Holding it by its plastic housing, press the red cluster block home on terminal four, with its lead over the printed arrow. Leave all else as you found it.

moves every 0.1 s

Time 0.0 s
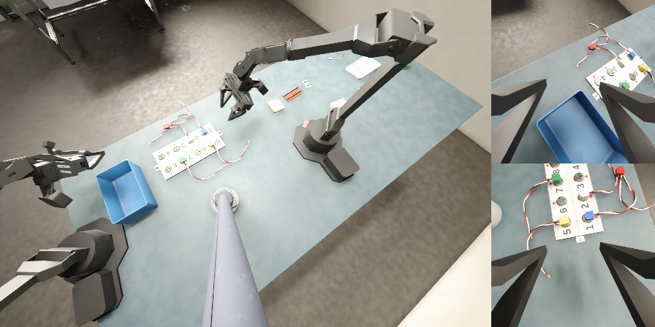C568 R483626350455586477453499588066 L382619307517574565598490485066

R498494500500500502500 L500496502501500500500
L501495504501504503500
L503492509501511508500
L506490515502520515500
L508489521502529522500
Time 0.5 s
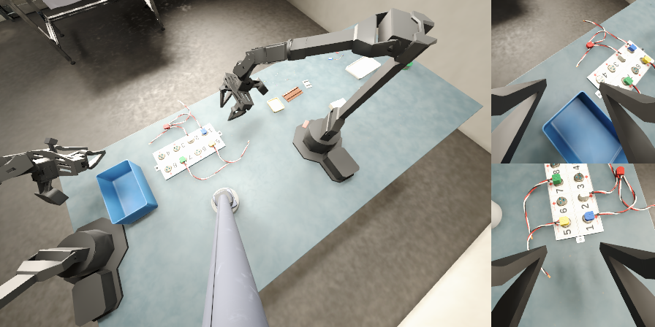C568 R483626350455586477453499588066 L382619308518575563597497476066

L510490525502535526500
L510491527501538527500
L511492528501539527500
L512492528501540527500
L513493528502541526500
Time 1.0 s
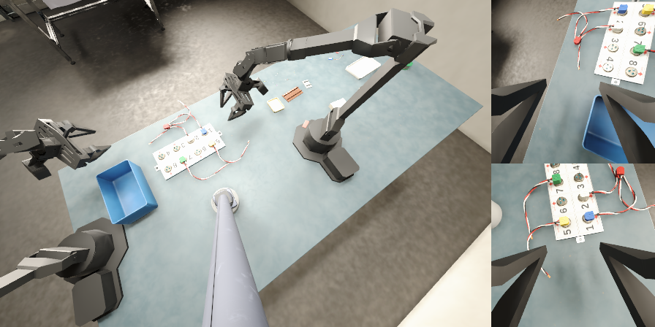C568 R483626350455586477453499588066 L386616318519582553563532429066

L513494528502541526500
L513496528502542525500
L513498527501542524500
L513499527501543524500
L513501527501543523500
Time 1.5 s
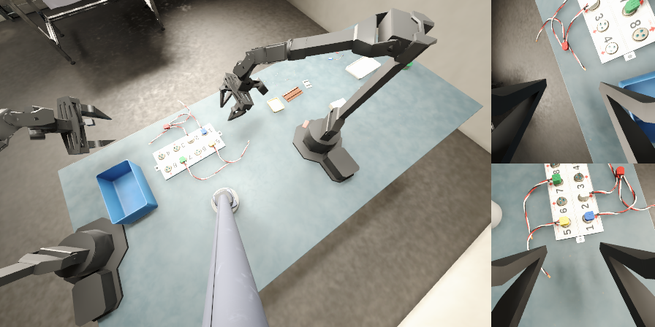C568 R483626350455586477453499588066 L391617328518588543500544410066

L514502528502543522500
L514503528501544521500
L515504528501544520500
L515505526501545520500
L515507525501545519500
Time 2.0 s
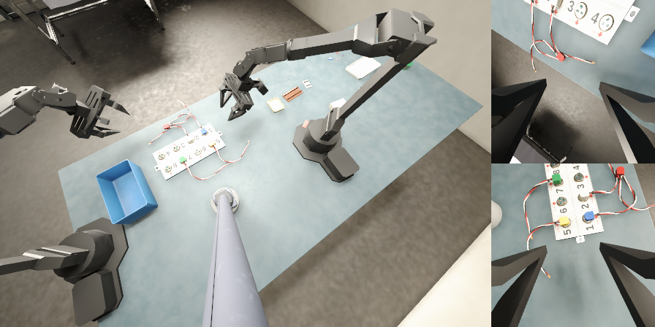C568 R483626350455586477453499588066 L396620337515593533437535431066

L515508524500545518500
L514509524500545517500
L514510524499545516473
L515511523499546516500
L515512523499546515500
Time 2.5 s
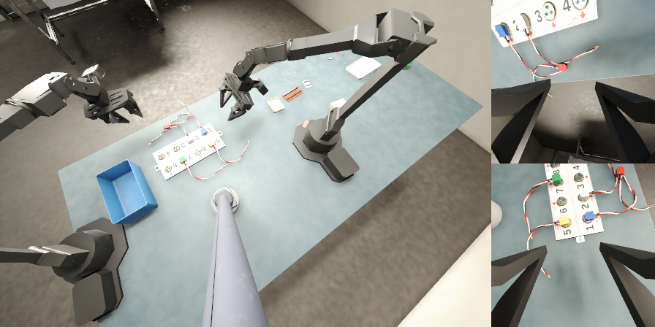C568 R483626350455586477453499588066 L401626345510597523402514484051

L516514522499546514500
L515515521498546513500
L515516519497547513500
L515516518497547512500
L516517517497547511500
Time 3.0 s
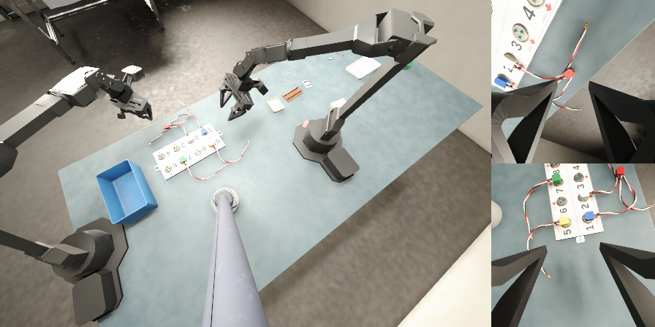C568 R483626350455586477453499588066 L406634352504599513412498547039

L516518517496547510500
L516518516495546510500
L515519515495546509500
L513520513496539507500
L511522511498530505500
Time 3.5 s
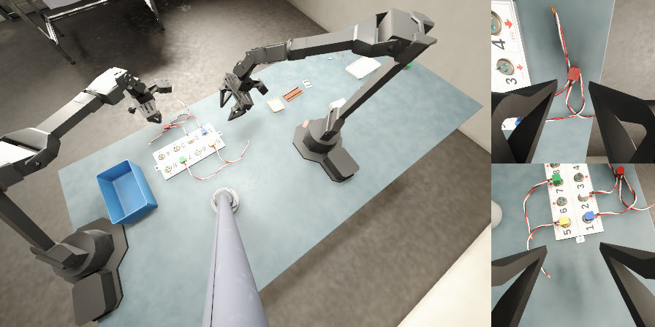C568 R483626350455586477453499588066 L411643357497600504455495589039

L508520508499519503500
L505517504500510502500
L503510502
L502503502501502500500
hold
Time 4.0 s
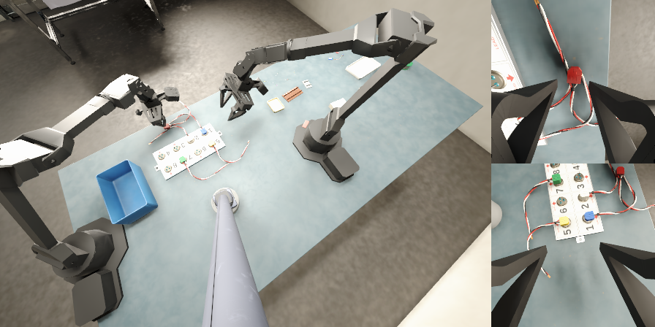C568 R483626350455586477453499588066 L412650358495600503466496594039

hold
L501498501
L499500501
L498505502500501499500
L497510502499501498500
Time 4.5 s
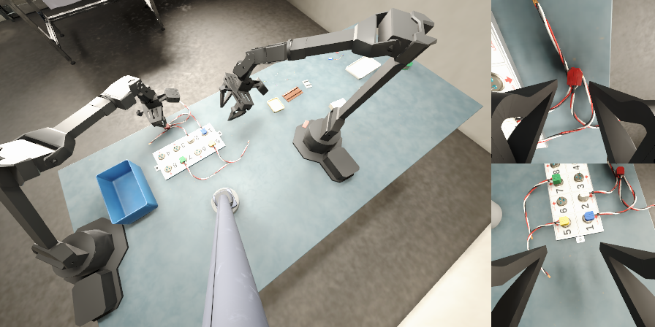C568 R483626350455586477453499588066 L412651358495600502467496594039

L496515502499502498500
L496515502
L498514502
L499510502
L500506502
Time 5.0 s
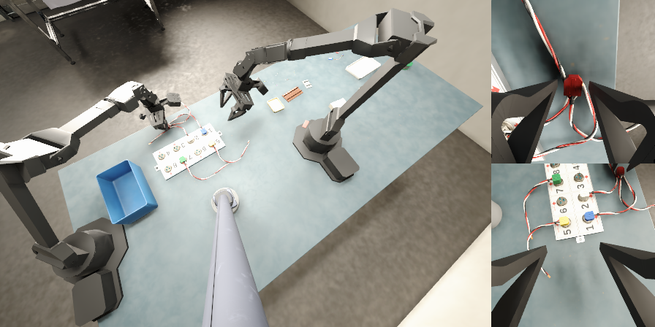C568 R483626350455586477453499588066 L411658358496600501469498595039

L500502502
hold
hold
hold
L500497502501500499461
hold
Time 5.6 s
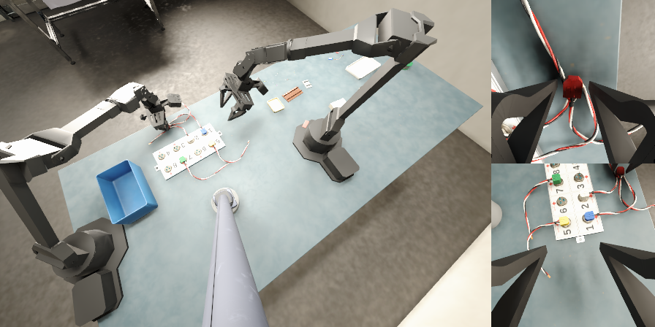C568 R483626350455586477453499588066 L411658358496600501469498595039

hold
hold
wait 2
L500494502
L500477505503499499500
L500459508505497498500
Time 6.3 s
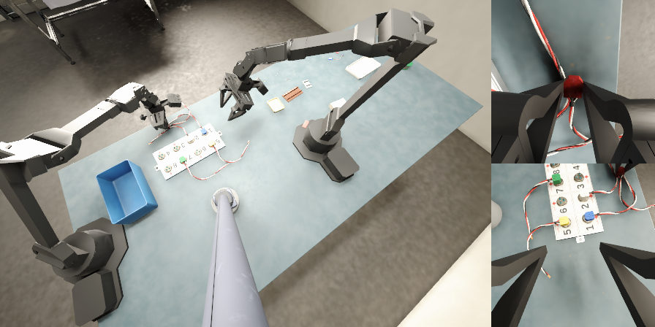C568 R483626350455586477453499588066 L411658358497600501469498595021

L500447503505488498500
L500441496506478498500
L500442491507467497500
L500450488507460496500
L500461484506456496500
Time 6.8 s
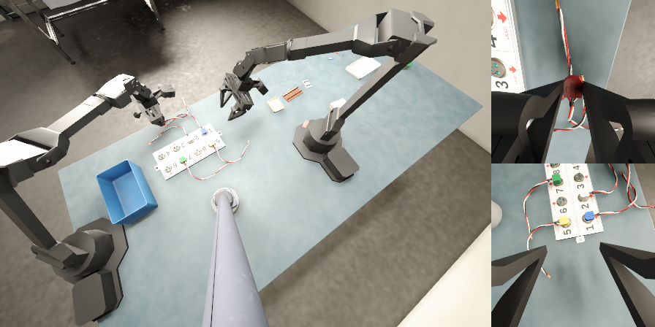C568 R483626350455586477453499588066 L411648355497600501441498581021

L499466482506454497500
L499468482506454497500
L499469482506454497500
L498469482506454497500
L498470481506454497500
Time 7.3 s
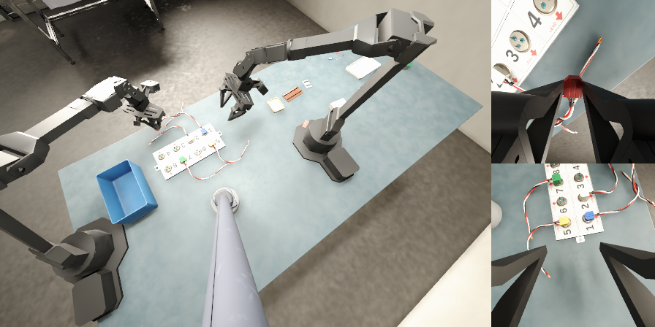C568 R483626350455586477453499588066 L409644347497600500404497528021

L498471481505454497500
L497473480505454497500
L497478480505455497500
L497483480505458497500
L502492476505469497500
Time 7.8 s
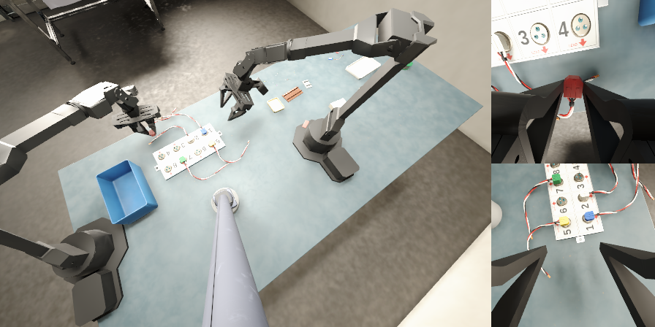C568 R483626350455586477453499588066 L408642340497600499405497470021

L507500472505481498500
L511500468
L513495468505497498500
L513491473
L512490479
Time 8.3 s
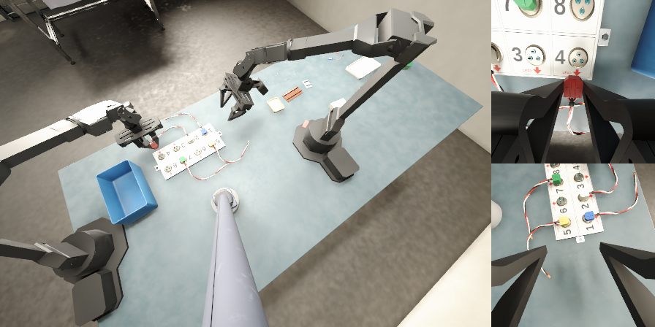C568 R483626350455586477453499588066 L410647327498600499414498449021

L510491486
L507491492
L505489497
hold
hold
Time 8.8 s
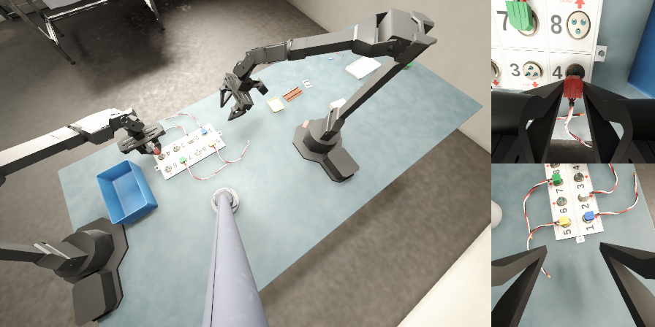C568 R483626350455586477453499588066 L412649323498600500414498449021

hold
L501494500503499500500
L500502498501499501500
L499506498501499501500
L500508498501499501500
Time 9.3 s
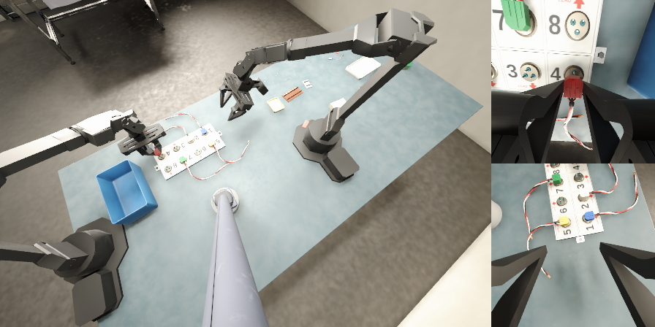C568 R483626350455586477453499588066 L412650322497600500414497448021

L500508499
L500506499
hold
hold
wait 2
L501499503501500499500
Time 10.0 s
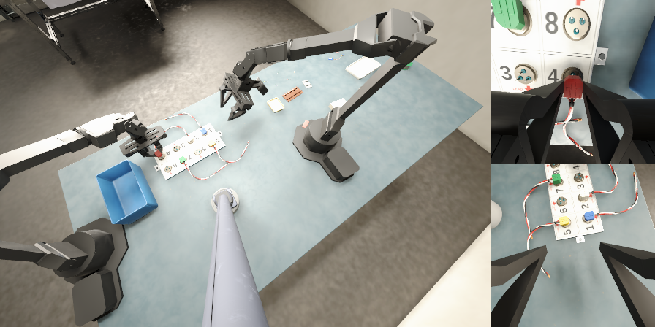C568 R483626350455586477453499588066 L412652322496600500415497448021

L501499505
L501502503
L500504501500500499500
L500505500
L499505499
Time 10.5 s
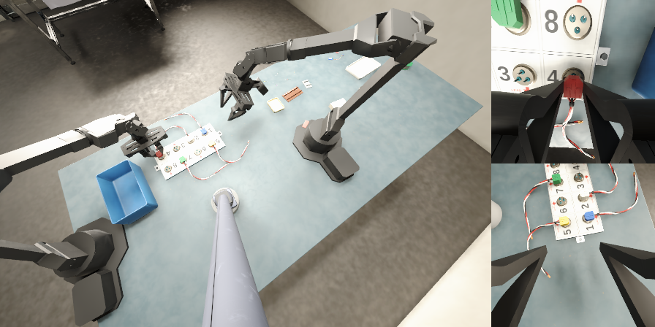C568 R483626350455586477453499588066 L412654322497600500415497448021

hold
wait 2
L498506497498500501500
L497510495497500502500
L496515493496500503500
L495518491495500503500
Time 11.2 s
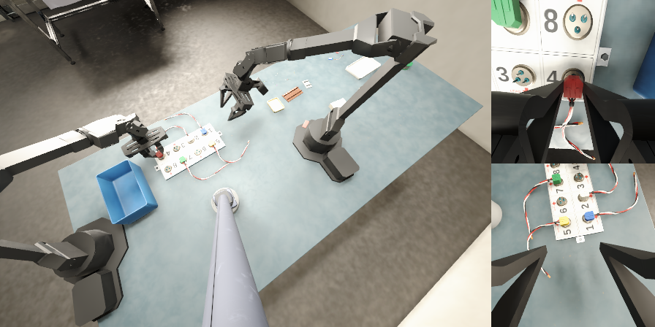C568 R483626350455586477453499588066 L412654322497600500415497448021

L494521490494500504500
L493524489493500504500
L493526488
L493528488
hold
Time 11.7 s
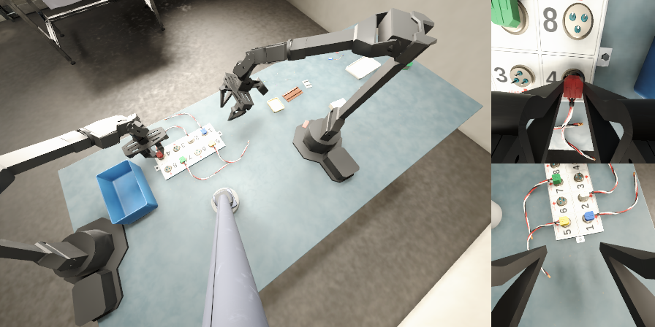C568 R483626350455586477453499588066 L412655322496600500415497448021

L493526488
L494517491495500503500
L496510494497500502500
L498500498500500501500
L501491503502500499500
L502484506504500498500
L503481507505500498500
L501490503503500499500
L499500499500500500500
L498502499
hold
L498502498499500501500
hold
hold
L498502498499500501515
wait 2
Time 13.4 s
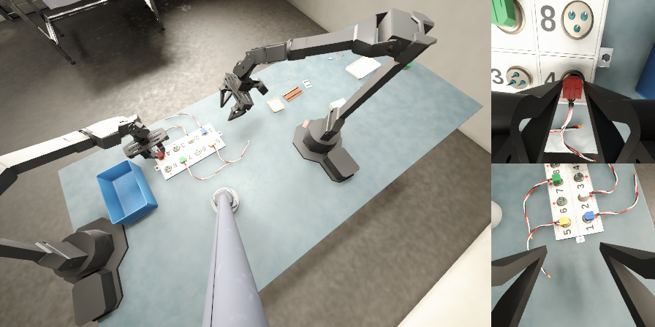C568 R483626350455586477453499588066 L412656321496600499415496448031

L499501499500500500500
L499497500
L501483504503500499500
L502465508505500498500
L501449504506499497500
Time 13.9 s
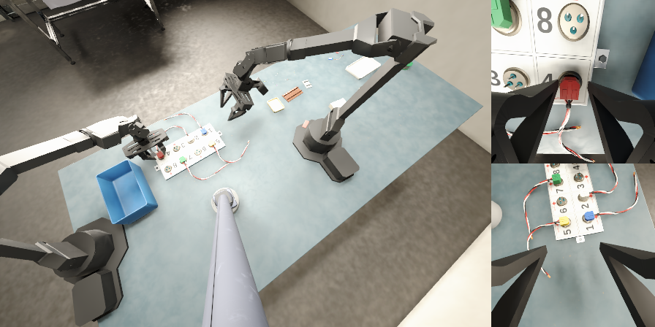C568 R483626350455586477453499588066 L411655321495600498415495448036

L499435499
L496437491506499497500
L494445487504499498500
L494457488
L495467491
